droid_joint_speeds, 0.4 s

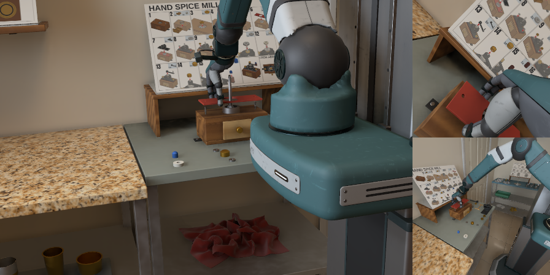R joints 93 45 86 12 -3, 43 -674 961, -4 -1 -100, 0 -100 1, 61, tips 15 8 124, 21 84 125, 4 84 125. Torso joints 672. Base. Camera 418 753 1273, -22 -93 -28, -97 24 -5

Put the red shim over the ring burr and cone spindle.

[0.00, 0.03, 0.00, -0.02, 0.00, 0.52, 0.000, 0.000, 0.000, 0.000, 0.000, 0.000, 0.000, 0.000, 0.000, 0.000, 0.000, 0.000, 0.000]
